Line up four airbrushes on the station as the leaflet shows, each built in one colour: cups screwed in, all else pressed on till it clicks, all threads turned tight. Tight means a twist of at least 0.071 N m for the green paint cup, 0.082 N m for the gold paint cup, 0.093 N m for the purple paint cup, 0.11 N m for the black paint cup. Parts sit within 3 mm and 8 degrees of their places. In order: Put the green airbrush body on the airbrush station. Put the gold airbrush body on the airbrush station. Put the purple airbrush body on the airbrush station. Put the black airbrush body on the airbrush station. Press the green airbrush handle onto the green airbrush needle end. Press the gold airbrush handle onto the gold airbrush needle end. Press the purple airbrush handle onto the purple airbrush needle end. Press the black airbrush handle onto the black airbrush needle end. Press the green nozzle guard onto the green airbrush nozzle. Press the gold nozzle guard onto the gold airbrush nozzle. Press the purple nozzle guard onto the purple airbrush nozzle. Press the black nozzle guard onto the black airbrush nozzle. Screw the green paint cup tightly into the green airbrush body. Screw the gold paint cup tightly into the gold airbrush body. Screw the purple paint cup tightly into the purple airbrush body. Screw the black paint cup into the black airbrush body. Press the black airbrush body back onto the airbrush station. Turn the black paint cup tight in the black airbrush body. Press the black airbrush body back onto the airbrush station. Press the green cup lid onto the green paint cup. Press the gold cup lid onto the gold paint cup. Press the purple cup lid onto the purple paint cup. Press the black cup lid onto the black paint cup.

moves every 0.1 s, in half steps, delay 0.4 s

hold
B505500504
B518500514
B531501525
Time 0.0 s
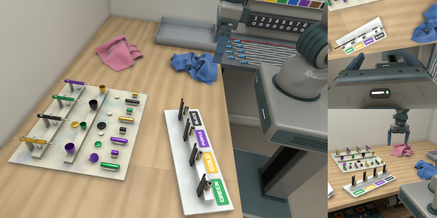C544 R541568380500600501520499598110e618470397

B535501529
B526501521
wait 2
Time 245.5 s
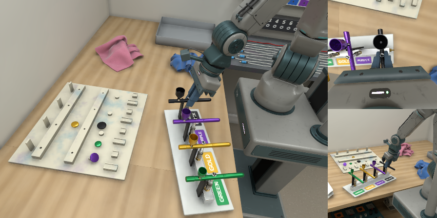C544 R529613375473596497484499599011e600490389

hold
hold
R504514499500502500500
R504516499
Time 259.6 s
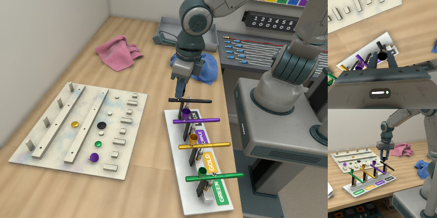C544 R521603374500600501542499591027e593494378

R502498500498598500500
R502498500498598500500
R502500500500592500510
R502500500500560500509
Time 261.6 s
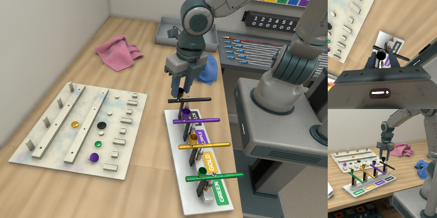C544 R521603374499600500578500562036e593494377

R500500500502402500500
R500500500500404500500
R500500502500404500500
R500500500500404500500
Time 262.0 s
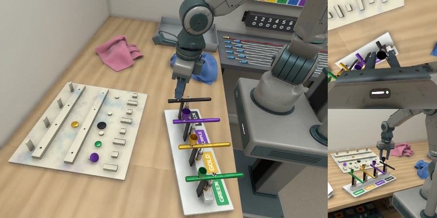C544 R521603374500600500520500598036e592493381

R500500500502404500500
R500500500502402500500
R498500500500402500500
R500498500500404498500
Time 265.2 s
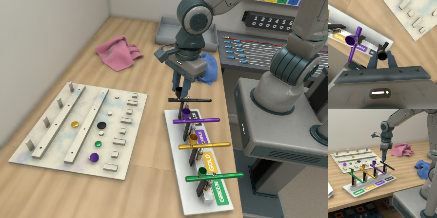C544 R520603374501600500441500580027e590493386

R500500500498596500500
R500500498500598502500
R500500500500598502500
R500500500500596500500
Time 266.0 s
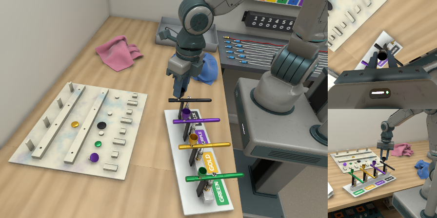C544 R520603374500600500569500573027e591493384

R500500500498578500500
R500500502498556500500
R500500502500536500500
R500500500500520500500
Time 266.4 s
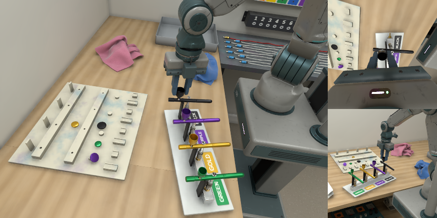C544 R520603374500600501599500512027e592493382

hold
hold
R500500500500492498500
R500500500500484498500
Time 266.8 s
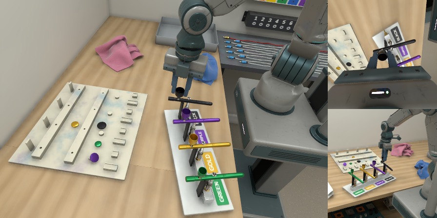C544 R520603374500600500595500469027e592493380

R500500500500478500500
R502500500502476500500
R502500500502478500500
R500500500500482500513
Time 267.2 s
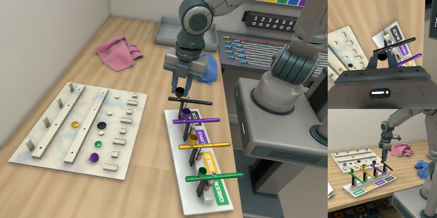C544 R520603374500600500595500468027e592493380

R500500502500490500500
hold
hold
hold
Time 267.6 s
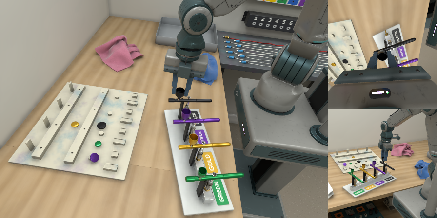C544 R521603374500600501599500483027e592493381

hold
R500490500
R500480500500498500500
R502470500500486502500
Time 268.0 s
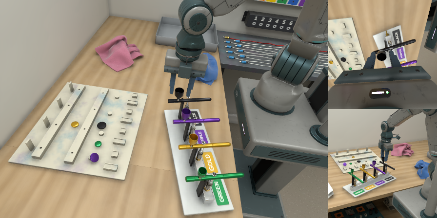C544 R521603374500600501599500488040e592493381

R506468501501472504492
R510474502501450506500
R512482502503430509500
R512490502504418511500
R514496502506412513500
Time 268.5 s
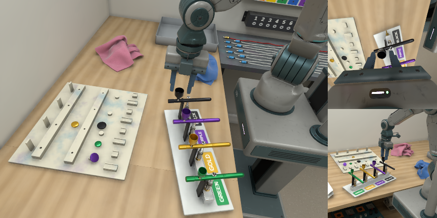C544 R521599374500600501600500491040e594492383

R514500502508410513500
R514500502510410512500
R514500502512410512500
R514504502514412512500
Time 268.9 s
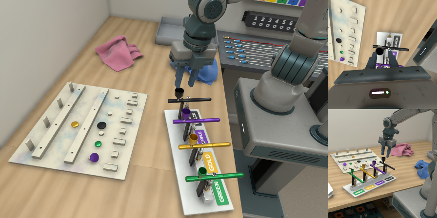C544 R523595374493600501593506536032e599490390

R514518500514414512500
R512532500514420512500
R508538501513438510500
R506534501509458508500
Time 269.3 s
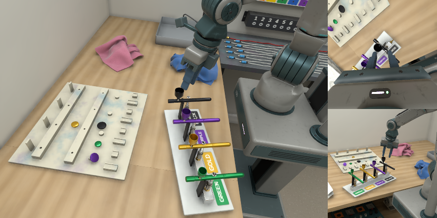C544 R525595374485599500558509581032e605489397

R504520501506478503500
R502508500
hold
R500500500
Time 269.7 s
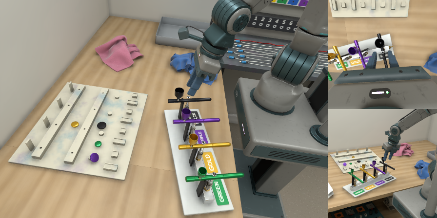C544 R528600375476597499498501600032e607489399

R500500500
R500506500
R500516500
R500526500
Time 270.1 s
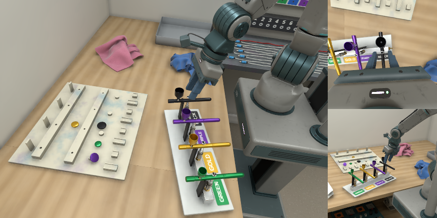C544 R528603374475597499488498599032e606489398

R500530500500498500500
R500530500
R500526502
R500518502
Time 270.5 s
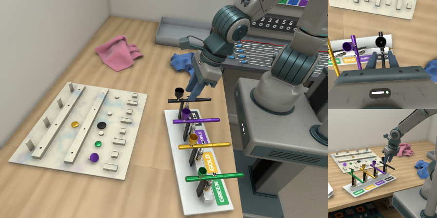C544 R528605374475597499488499599032e605489397

R500510500
hold
hold
R500500500500500500468
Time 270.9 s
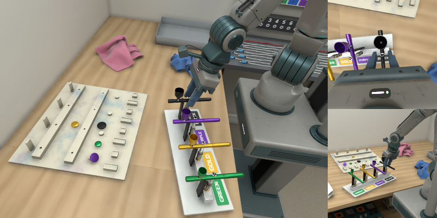C544 R528611375475597498488499599032e601490392

hold
hold
hold
hold
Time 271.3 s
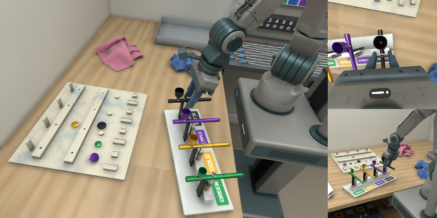C544 R529612374475597498488499599032e600490391

hold
R500500500499500504500
R500500500499500506500
R502502500497500506500
R500504500497498506500
R500510500
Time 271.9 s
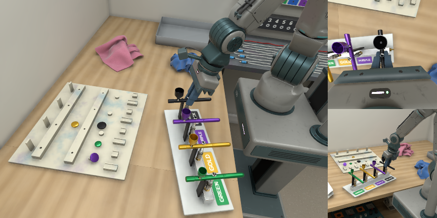C544 R529612374475597498488499599010e600490391

R500514500
R500520502
R500522500
R500522500
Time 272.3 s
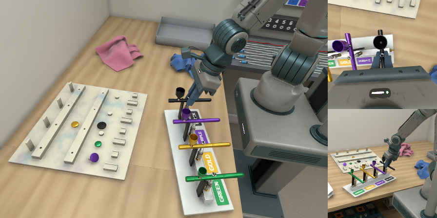C544 R529612374471596497487499599010e601490392

hold
R502510500
R502506500
R502498500
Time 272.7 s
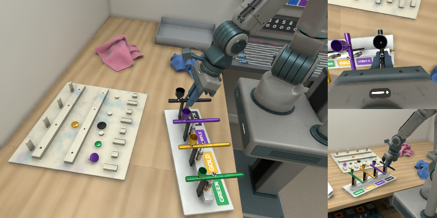C544 R529613375470595496487500599011e601490392

R502492500
hold
R500490500
hold
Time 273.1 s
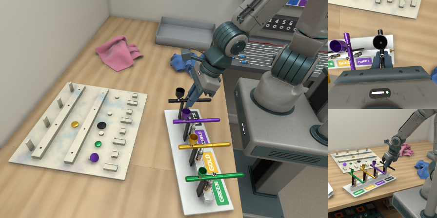C544 R529614375470595496487500599010e600490391

hold
R502500500
hold
hold
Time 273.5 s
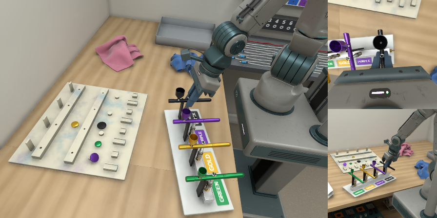C544 R529614375471596497487499599010e600490392

hold
R502500500500500500513
hold
hold
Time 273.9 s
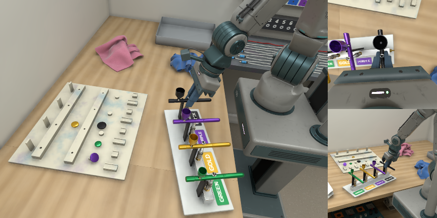C544 R529614375471596497487499599010e600490391

hold
R500494500
R500480500
R498464500
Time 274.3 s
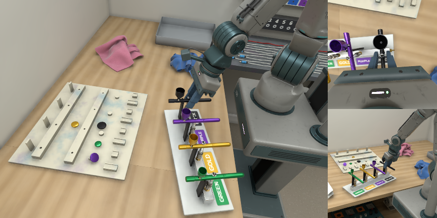C544 R529614374471596497487499599023e600490391

R496444499500502500500
R490430496500502498508
R483420491498502498500
R468424483499504496500
R450442473499506494500
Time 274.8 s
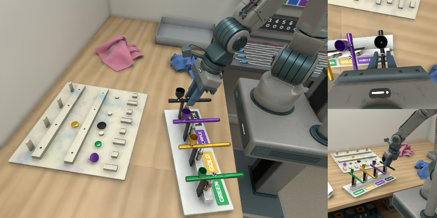C544 R529610374471596497486499599023e603489394

R431466466502506490500
R415486460500508488500
R408498454500510488500
R404502454500510490500
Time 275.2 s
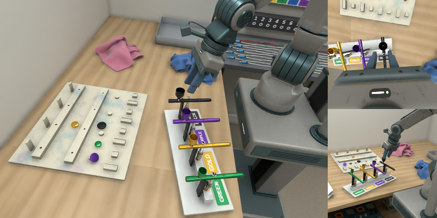C544 R525594373472596497489500599031e609489402

R405502452500510490500
R404500454500510488500e411550423
R404502454500510488500e408558428
R404502454500510488500
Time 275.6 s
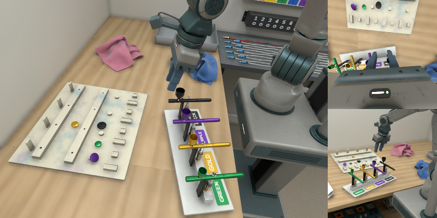C544 R509590365480598498495501600031e596491386

R406502454500510490500
R408506454500510490500
R418516458500508490500
R435538467499506492500
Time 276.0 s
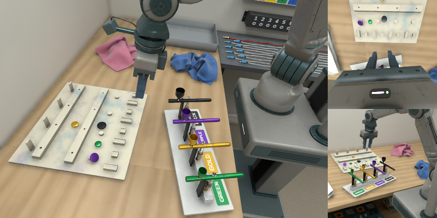C544 R489590356489599500502501600031e577501370

R455560478499506496500
R474584488
R485598493500502500500
R490602496
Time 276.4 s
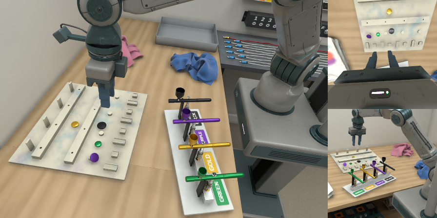C544 R470591347498600500509500600031e556518362

R492590497
R494568497
R496544499e492522489
hold
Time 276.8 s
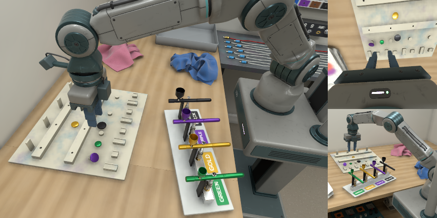C544 R463608344500600500512500599031e547529360

R500504500500500500500
hold
R500500500
R500502500
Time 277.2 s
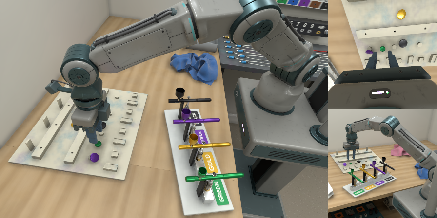C544 R462622343500600500512500599031e543535357

R500508500
R500518500
R500528500
R502532502
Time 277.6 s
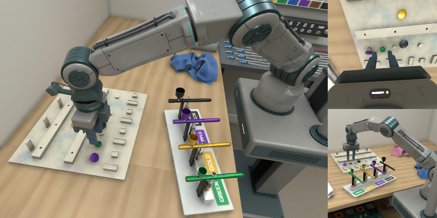C544 R461623343500600500512500599031e543536357

R502530502
R500522502
R500514500
R500508500
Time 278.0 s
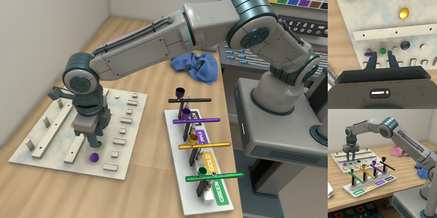C544 R462628343501600500512500599031e543537357

hold
hold
R500500502500500500468
hold
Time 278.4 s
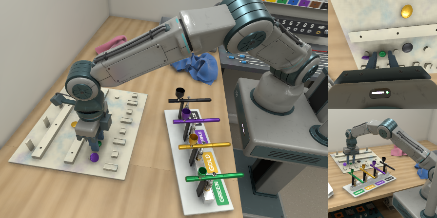C544 R462632343500600500512500599031e542539356

hold
hold
hold
hold
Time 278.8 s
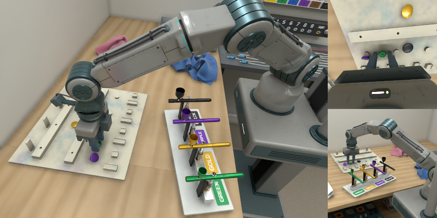C544 R462632343500600500512500599018e542539356

R500492500
R502484498
R507466497
R513452494
R529434486500498500500
R546424477500494500500
R560414469500492500500
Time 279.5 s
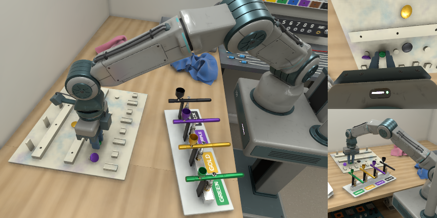C544 R462631343500600500512500599019e542539356

R568416467500492498500
R575424464500492498500
R580438460500492498500
R588458456500492500500e572452492
